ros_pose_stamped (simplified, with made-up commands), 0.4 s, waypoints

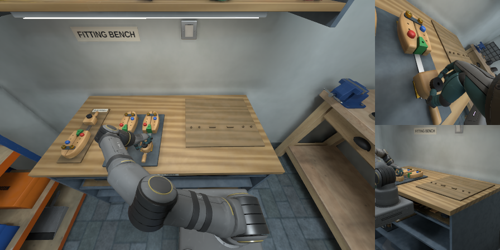R 369 376 53, 0 0 -100, 59 -81 0, 18, tips 13 18 91, 14 58 92, 5 38 53. Base. Head 0 49. Camera 17 161 625, 65 0 -76, 0 -100 0
pose: {position: {x: 0.3685, y: 0.3760, z: 0.0532}, orientation: {x: -0.950, y: -0.312, z: -0.001, w: 0.002}}
gripper: {position: 0.0177}
thumb: {thumb_x: 0.0130, thumb_y: 0.0179, thumb_z: 0.0912}
index: {index_x: 0.0141, index_y: 0.0581, index_z: 0.0920}
middle: {middle_x: 0.0052, middle_y: 0.0384, middle_z: 0.0525}
base: {forward: 0.0000, left: 0.0000, turn_left: 0.000}
head: {pan: 0.001, tilt: 0.862}

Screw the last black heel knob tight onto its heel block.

pose: {position: {x: 0.3694, y: 0.3764, z: 0.0540}, orientation: {x: -0.738, y: -0.675, z: 0.001, w: 0.002}}
gripper: {position: 0.0232}
thumb: {thumb_x: 0.0130, thumb_y: 0.0146, thumb_z: 0.0911}
index: {index_x: 0.0131, index_y: 0.0631, index_z: 0.0910}
middle: {middle_x: 0.0052, middle_y: 0.0361, middle_z: 0.0589}
base: {forward: -0.0001, left: 0.0001, turn_left: 0.000}
